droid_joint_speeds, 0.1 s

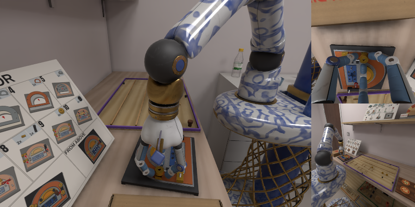R joints -50 46 -9 81 7 53 74, 454 384 45, 2 0 -100, 83 -55 1, 29, tips 0 -22 146, 20 11 146, -19 11 146. Torso joints 551. Base. Camera 451 669 348, 5 -90 -42, -100 -6 1

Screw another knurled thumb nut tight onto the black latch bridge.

[0.00, -0.04, 0.00, -0.01, -0.01, 0.05, 0.00, 0.80, 0.000, 0.000, 0.000, 0.000, 0.000, 0.000, 0.000, 0.000, 0.000, 0.000, 0.000, 0.000, 0.00]
